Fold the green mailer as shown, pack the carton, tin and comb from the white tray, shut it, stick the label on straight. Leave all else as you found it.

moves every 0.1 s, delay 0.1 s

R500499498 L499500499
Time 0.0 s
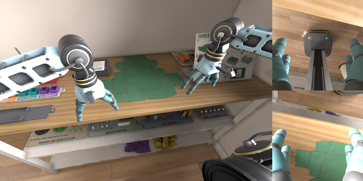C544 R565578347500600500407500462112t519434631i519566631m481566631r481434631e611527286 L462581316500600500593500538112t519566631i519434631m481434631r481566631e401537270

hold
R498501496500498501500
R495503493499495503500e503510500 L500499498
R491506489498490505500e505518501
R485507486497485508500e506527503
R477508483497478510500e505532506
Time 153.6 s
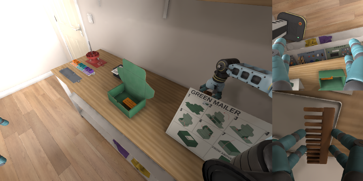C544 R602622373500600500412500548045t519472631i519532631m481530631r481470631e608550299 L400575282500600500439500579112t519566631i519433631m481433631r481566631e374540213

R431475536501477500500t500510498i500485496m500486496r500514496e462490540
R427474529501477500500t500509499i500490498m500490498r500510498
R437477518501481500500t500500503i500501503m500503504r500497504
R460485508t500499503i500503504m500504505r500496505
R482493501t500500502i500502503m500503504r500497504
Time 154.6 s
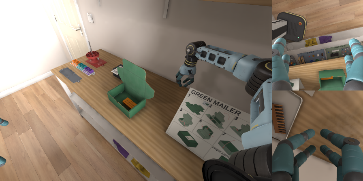C544 R568610388500600500401500513008t519488631i519512631m481511631r481489631e592545315 L400575282500600500439500579112t519566631i519433631m481433631r481566631e374540212

Rt500505500i500496500m500495500r500505500
R505501498t500490500i500509500m500510500r500490500
R520506495500502500500t500477500i500522500m500523500r500477500
R536511493500504500500t500471500i500528500m500529500r500471500
R546514491500505500500i500521500
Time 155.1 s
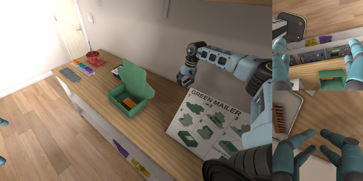C544 R570611387500600500401500513018t519483631i519516631m481516631r481485632e593545315 L400575282500600500439500580112t519566631i519433631m481433631r481566631e374540212

R550516490500505500500
R550518489500505500500
R549521487500504500500
R546523484500504500500
R544525482500504499500
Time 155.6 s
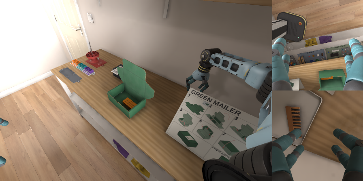C544 R590618384500600500402500520058t519463631i519537631m481537631r481463631e599548309 L400575282500600500439500579112t519566631i519433631m481433631r481566631e374540212

R542526480500504499500
R537529481500504500500
R529533485
R520535489
R510534494501501499500
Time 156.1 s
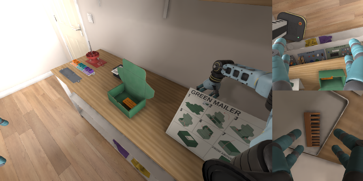C544 R607630378499600499403500526058t519463631i519537631m481537631r481463631e603552305 L400575282500600500439500579112t519566631i519433631m481433631r481566631e373540213

R504529497
R500518498
R500508498
hold
hold
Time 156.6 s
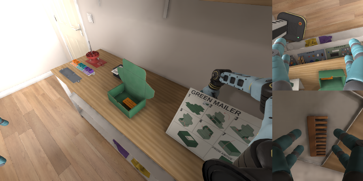C544 R610641376500600500404500526058t519463631i519537631m481537631r481463631e601555306 L400575282500600500439500580112t519566631i519433631m481433631r481566631e374540212

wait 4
R500499498
hold
hold
hold
R501508500500499500500
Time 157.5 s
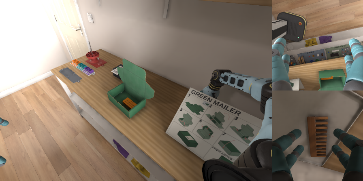C544 R610641376500600500404500526058t519463631i519537631m481537631r481463631e601555306 L400575282500600500439500580112t519566631i519433631m481433631r481566631e374540213

R501517501500498500500
R501524501
R501525500
R500521499
R500516498
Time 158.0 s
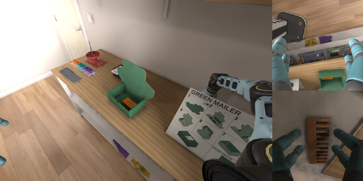C544 R610649377500600500403500525058t519463631i519537631m481537631r481463631e598559309 L400575282500600500439500579112t519566631i519433631m481433631r481566631e374540212

R500509498
hold
hold
Rr500499500
hold
hold
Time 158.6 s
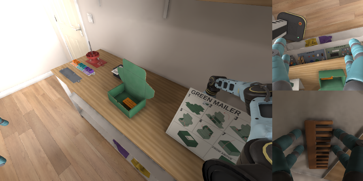C544 R610652377500600500403500525058t519462631i519537631m481537631r481463631e596561311 L400575282500600500439500579112t519566631i519433631m481433631r481566631e374540213

Rt500505500i500495500m500495500r500505500
hold
Rt500505500
Rt500505500i500495500m500495500r500505500
Rt500505500i500495500m500495500r500505500
Rt500505500i500495500m500495500r500505500
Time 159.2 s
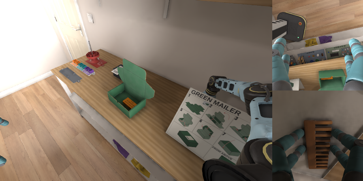C544 R610652377500600500403500525049t519468631i519533631m481533631r481467631e596561311 L400575282500600500439500579112t519566631i519433631m481433631r481566631e374540213

Rt500500499i500500501m500495500r500505500
Rt500502500i500497500m500497500r500503500
Rt500506499i500490498m500490498r500510498
Rt500511498i500483496m500484496r500516496
R500499499t500512498i500482496m500482496r500518496
R500495499r500517496
R500488499t500511498
R500479499
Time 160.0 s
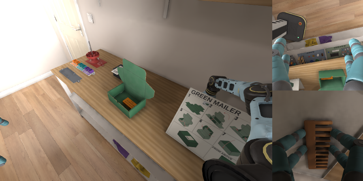C544 R610652377500600500403500525044t519471631i519531631m481531631r481470631e596561310 L400575282500600500439500579112t519566631i519433631m481433631r481566631e374540213

R499472498
R500468498
R500473498
R499483499
R499492499
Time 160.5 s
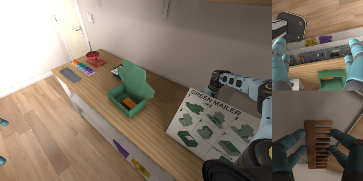C544 R610642377500600500403500525044t519471631i519531631m481531631r481470631e601556307 L400575282500600500439500579112t519566631i519433631m481433631r481566631e374540213

hold
hold
hold
R494476501500499500500
R486454504500498500500
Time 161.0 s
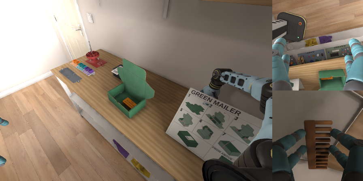C544 R610640377500600500403500525044t519471631i519531631m481531631r481470631e601555306 L400575282500600500439500579112t519566631i519433631m481433631r481566631e374540212

R468447510500495500500e502482499 Le500500500
R451453516500493500500
R439460521500491500500
R434464523500490500500
R432466521500490500500
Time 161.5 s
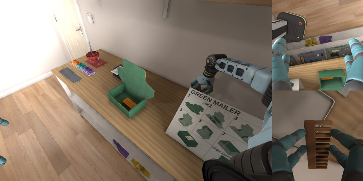C544 R593621383500600500401500516044t519471631i519531631m481531631r481470631e601549307 L400575282500600500439500579112t519566631i519433631m481433631r481566631e373540213

R432467514500489500500
R432468500500488501500
R433470485500486501500
R436472470500485501500
R438475460500485500500e503489497
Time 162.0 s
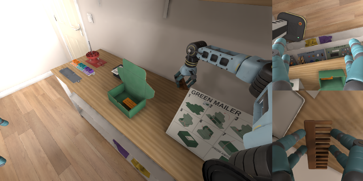C544 R565608384500600500400500499044t519471631i519531631m481531631r481470631e594545313 L400575281500600500439500580112t519566631i519433631m481433631r481566631e374540212

R440476455500485500500
R441477453499485501500
R441477452499485501500
R441478453499485501500
R440480455499485501500
